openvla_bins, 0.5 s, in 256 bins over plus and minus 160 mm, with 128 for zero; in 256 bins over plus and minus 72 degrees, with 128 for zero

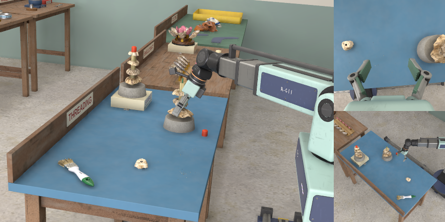R 42 -3 1758, -47 79 40, 25 -31 92, 91. Base. Camera 730, 7 -94 -33

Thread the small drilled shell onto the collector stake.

82 183 71 129 112 123 242 128 128 128
